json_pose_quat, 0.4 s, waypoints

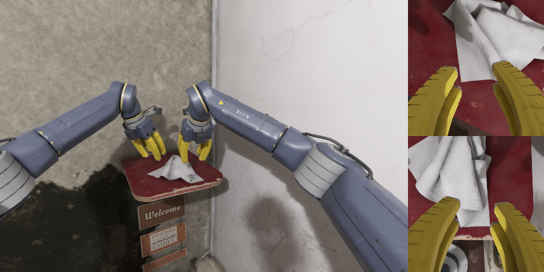R 782 -30 1296, 45 12 -88, 26 -97 1, 42. L 823 109 1296, 37 -28 -89, -61 -80 0, 42. Camera 113 -9 1536, 97 -9 -24, -9 -100 0
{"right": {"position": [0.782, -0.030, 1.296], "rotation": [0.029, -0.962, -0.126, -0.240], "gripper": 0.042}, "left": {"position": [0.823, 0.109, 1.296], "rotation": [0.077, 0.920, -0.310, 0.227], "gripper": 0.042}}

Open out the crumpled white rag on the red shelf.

{"right": {"rotation": [0.029, -0.962, -0.127, -0.241], "gripper": 0.041}, "left": {"position": [0.840, 0.095, 1.268], "rotation": [0.082, 0.912, -0.332, 0.226], "gripper": 0.002}}
